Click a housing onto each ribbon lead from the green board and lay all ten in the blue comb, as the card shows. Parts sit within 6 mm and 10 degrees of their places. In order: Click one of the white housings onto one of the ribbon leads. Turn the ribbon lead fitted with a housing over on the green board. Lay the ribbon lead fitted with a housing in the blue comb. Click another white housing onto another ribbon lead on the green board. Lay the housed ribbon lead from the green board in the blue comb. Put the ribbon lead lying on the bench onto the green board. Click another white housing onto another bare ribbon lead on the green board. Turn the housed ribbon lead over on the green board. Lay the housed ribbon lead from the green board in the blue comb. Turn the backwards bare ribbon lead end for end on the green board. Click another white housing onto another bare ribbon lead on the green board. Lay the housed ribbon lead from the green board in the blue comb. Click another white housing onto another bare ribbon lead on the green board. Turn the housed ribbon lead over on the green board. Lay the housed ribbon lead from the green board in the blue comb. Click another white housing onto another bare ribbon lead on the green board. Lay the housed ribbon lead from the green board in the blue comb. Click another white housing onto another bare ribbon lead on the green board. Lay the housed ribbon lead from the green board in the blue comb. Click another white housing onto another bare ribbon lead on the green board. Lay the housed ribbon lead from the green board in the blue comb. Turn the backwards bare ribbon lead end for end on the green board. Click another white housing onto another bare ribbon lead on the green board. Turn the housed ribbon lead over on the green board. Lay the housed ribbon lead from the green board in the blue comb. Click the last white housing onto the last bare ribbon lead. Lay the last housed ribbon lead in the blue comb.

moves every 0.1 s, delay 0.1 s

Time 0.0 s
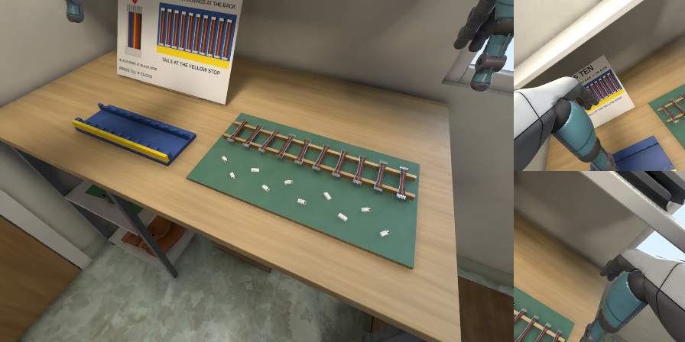C548 R581539347500600500538500593119t521486652i530630654m506630655e645527243 L433528375500600499462499407119t522514652i530370654m506370654e343540304 E522549

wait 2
R500501500 L500501500
Re500498498 Le497495496
Re500496497 Le496491494
Re500494496 L500500500e495488492
Re500494496 Le494487491
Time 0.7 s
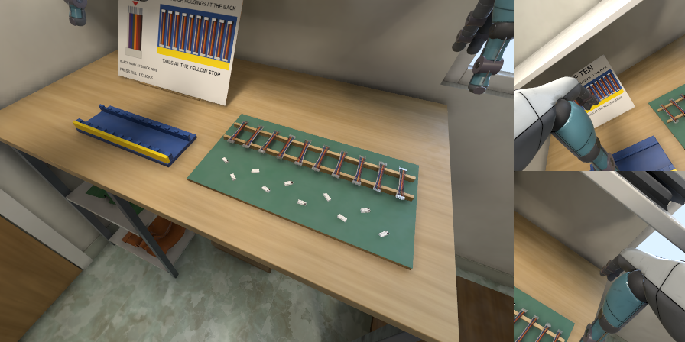C548 R581541347500600500538500593119t521486652i530630654m506630655e645528243 L433530376500600499462499407119t522514652i530370654m506370654e342540302 E522549

R500501500e500492495 Le493484490
Re500492495 L500501500e493482489
Re500491495 Le492480488
Re500490495 Le492478487
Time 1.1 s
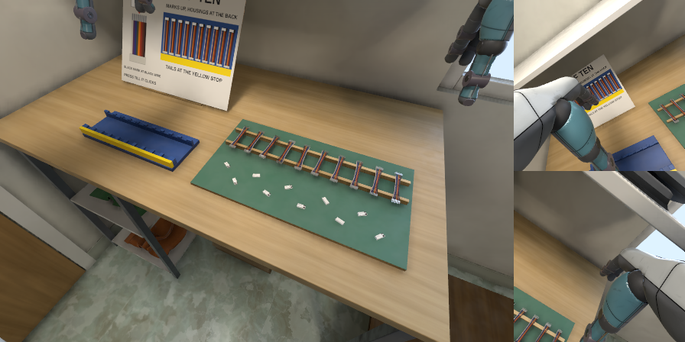C548 R582548349500600500538500593119t521486652i530630654m506630655e646530243 L433537377500600499462499407119t522514652i530370654m506370654e340539300 E522549

Re500489494 L500501500e492476487
Re500487494 Le491473486
Re500489494 Le492476488
Re500490495 Le493478488
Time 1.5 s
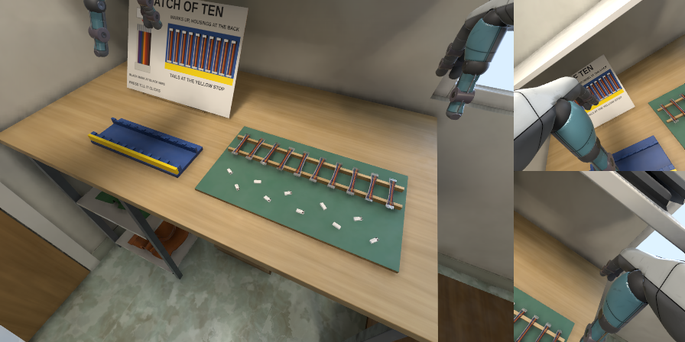C548 R582556350500600500538500593119t521486652i530630654m506630655e646533242 L434545379500600499462499407119t522514652i530370654m506370654e337537297 E522549

R500500500e500489495 Le494476489
Re500490495 Le494477490
Re500490495 Le495479491
Re499490495 Le496479492
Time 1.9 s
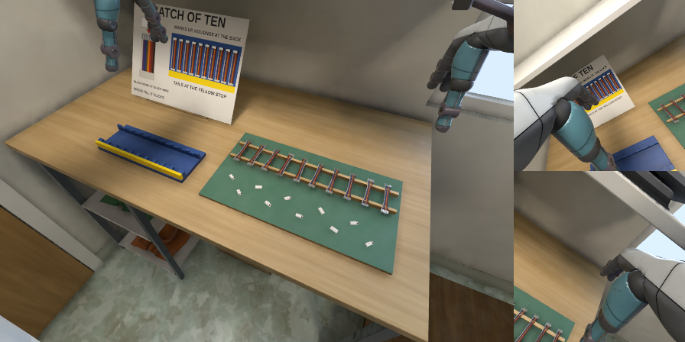C548 R583563352500600500538500593119t521486652i530630654m506630655e647537242 L435552380500600499462499407119t522514652i530370654m506370654e336536294 E522549

Re499487494 Le496475491
Re499485494 Le495472491
Re499485494 L500500500e496474492
Re499486494 Le497476493
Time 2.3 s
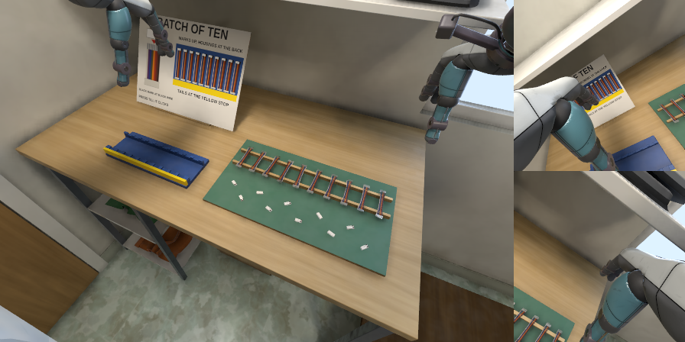C548 R584573354500600500538500592119t521486652i530630654m506630655e647540242 L436562383500600499462499407119t522514652i530370654m506370654e335536294 E522549

Re499485494 Le497476494
R500500499e498485494 Le498478495
Re498485494 L500499500e498480496
Re498487495 Le499484497
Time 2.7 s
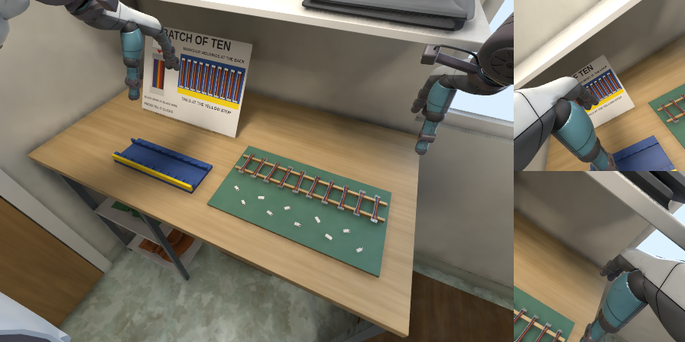C548 R585582357500600500538500593119t521486652i530630654m506630655e648544243 L437571385500600499462499407119t522514652i530370654m506370654e335537294 E522549

R500500500e498491497 L500500500e499488498
Re499493497 Le499491498
L500498501
R500498500e500495498 Le500496499
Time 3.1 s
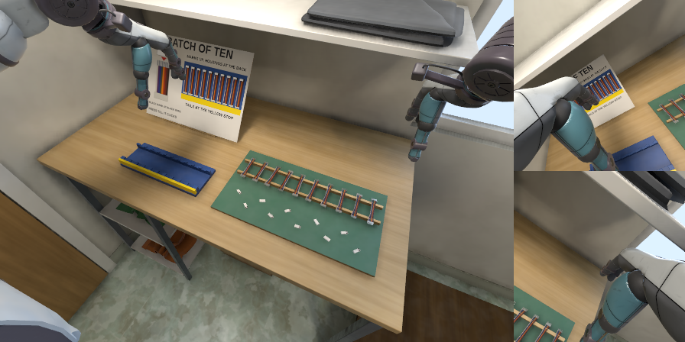C548 R586588359500600500538500593119t521486652i530630654m506630655e648547244 L438578387500600499462499407119t522514652i530370654m506370654e336539295 E522549

hold
R500497500
hold
hold
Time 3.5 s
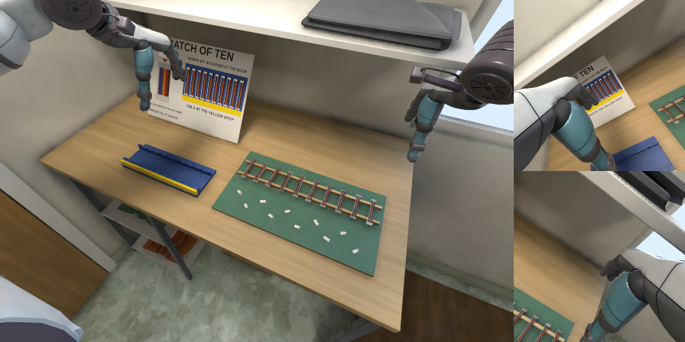C548 R586589359500600500538500592119t521486652i530630654m506630655e648547244 L438579388500600499462499407119t522514652i530370654m506370654e336540296 E522549

hold
hold
L501499499
R502500500 L502499499 B500501500
R503500499 L503499499 B500503500
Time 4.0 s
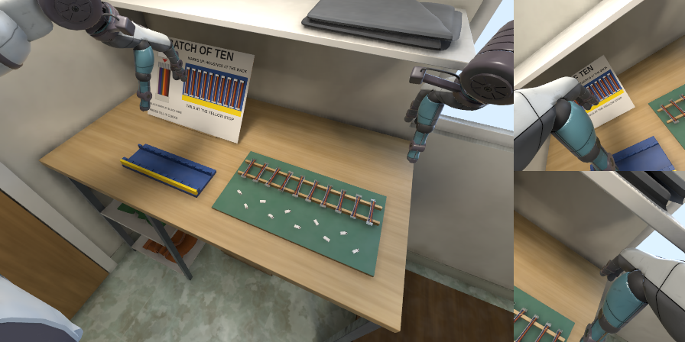C548 R587589359500600500538500593119t521486652i530630654m506630655e648547244 L438578388500600499462499407119t522514652i530370654m506370654e336540296 E522549

R504500498 L504500499 B500504501
R504499497 L505500498 B500505501
R506499497 L506500498 B500507501
R508499496 L508499497 B500508501
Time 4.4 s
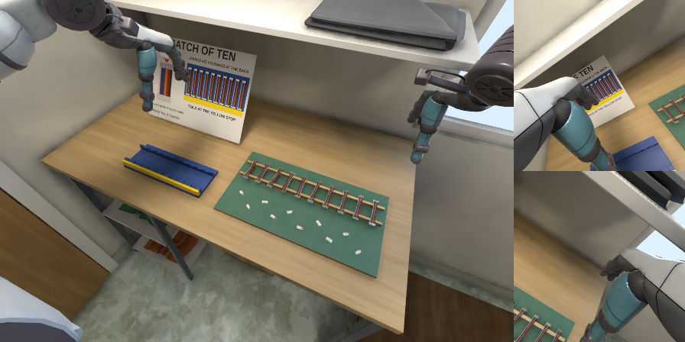C548 R589589358500600500538499593119t521486652i530630654m506630655e649547242 L440578387500600499462499407119t522514652i530370654m506370654e337542297 E522549

R509500496 L510500497500501500500 B500509501
R511500495 L511500497 B500510501
R512500495500501500500 L512499497 B501511502
R512499494 L512499496 B501512502
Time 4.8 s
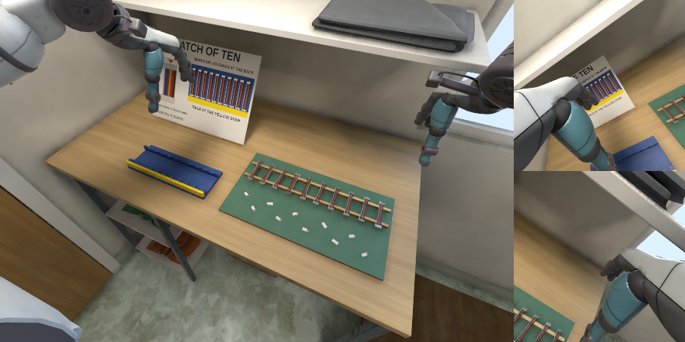C548 R593589356500600500538499592119t521486652i530630654m506630655e650547238 L445578386500600499461499408119t522514652i530370654m506370654e339545300 E522549

R513500494 L513500496 B500512502
R514500493 L514501495 B500513502
R514499493e505496486 L516500494500501500500 B500514502
R516499492 L516499494 B500516502
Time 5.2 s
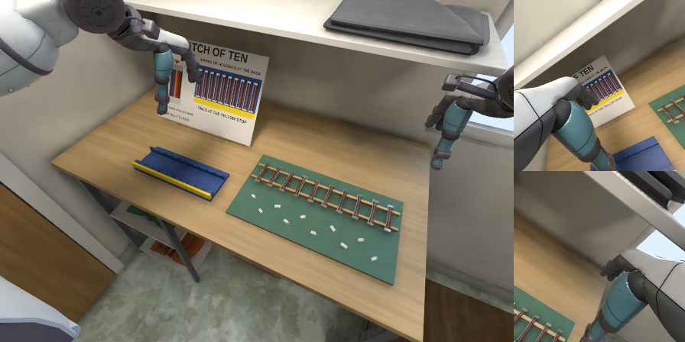C548 R598589354500600501539499592119t521486652i530630654m506630655e652547233 L451578384500600499461499408119t522514652i530370654m506370654e342550304 E522549

R516499493500501500500 L517500495 B500516502
R516500492 L517500495 B501517503
R517499492 L518500494 B501517503
R519501491 L519500494500501500500 B500517502
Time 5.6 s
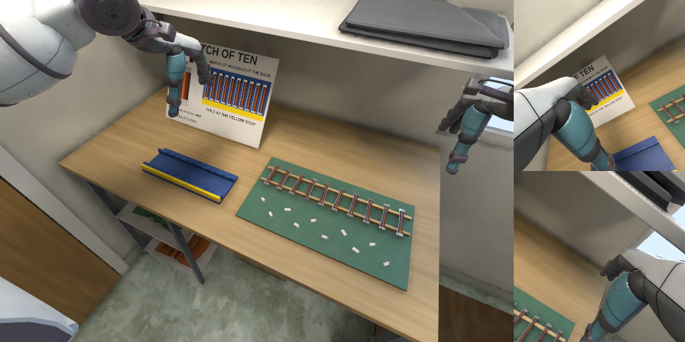C548 R605589350500600501539499592119t521486652i530630654m506630655e654546226 L458578381500600499461499408119t522514652i530370654m506370654e347556309 E522549

R519500491500501500500 L518500493 B500517502
R519500490 L519499492 B500518503
R518500490 L519499493 B501518503
R517501491e504495483 L519501494 B501518503
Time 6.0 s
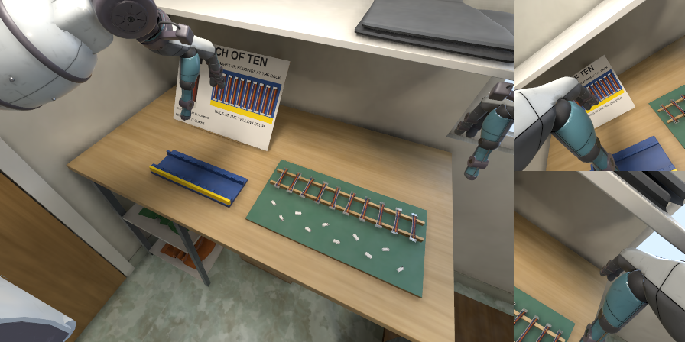C548 R613589346500600501540499592119t521486652i530630654m506630655e656546219 L466578379500600499460499408119t522514652i530370654m506370654e353561315 E522549

R518500491 L519501494500501500500 B500518502
R519500491500501500500 L519500494e515507513 B500518502
R519498490 L519498493 B500518502
R518499490 L518499492 B501518503
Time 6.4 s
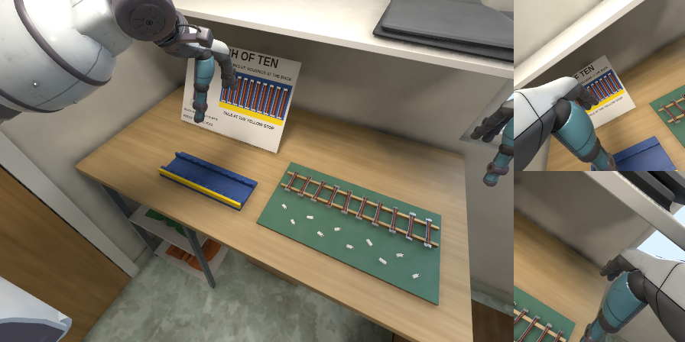C548 R621589342501600501541499591119t521486652i530630654m506630655e657544212 L473578376500600499459500409119t522514652i530370654m506370654e359564320 E522549

R518501491 L518501493 B500517503
R517501493500501501500 L517500495500501500500 B500517503
R516500492 L517500494 B500516502
R516500491 L516500493 B501515502
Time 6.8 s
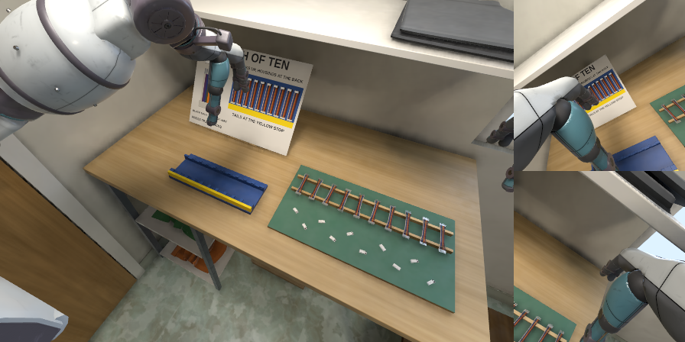C548 R628589339500600501542500591119t521486652i530630654m506630655e658544206 L481578373501600499458499409119t522514652i530370654m506370654e366567324 E522549

R515499492 L516500494 B501515502
R515500493 L516500495 B500514502
R513500494 L514500496 B500513502
R512500493500501500500 L512500495500501500500 B500512502
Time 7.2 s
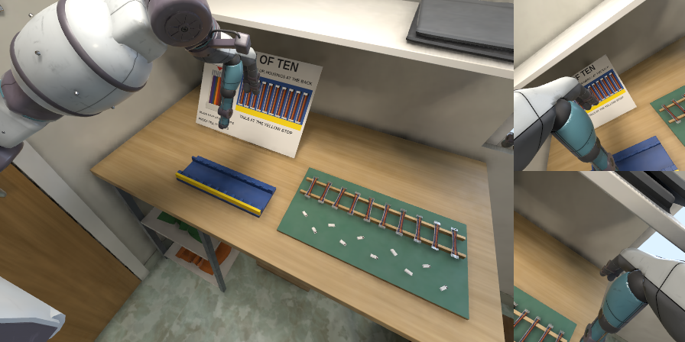C548 R633589336500600501542500591119t521486652i530630654m506630655e658543201 L487578371500600499458499409119t522514652i530370654m506370654e372570328 E522549

R512500493 L511499495 B500511502
R511500494 L511500495 B500510501
R509500496 L510500496 B500509501
R508500496 L509500497 B501508501
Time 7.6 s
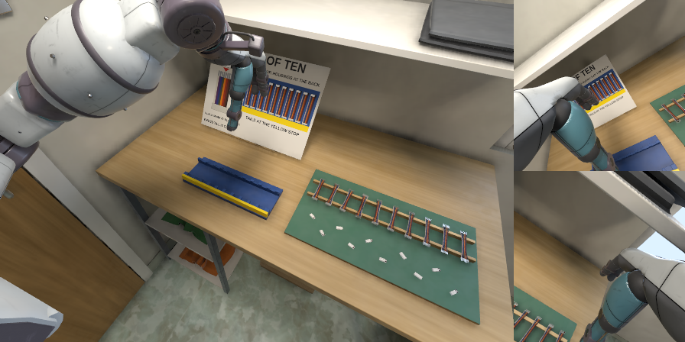C548 R638589333500600501542499591119t521486652i530630654m506630655e658543198 L491578369500600499458500409119t522514652i530370654m506370654e376572331 E522549

R507500496 L507500498 B500507501
R506500497 L506500498 B500506501
R504501497 L504500498 B500505501
R503500498 L503499498
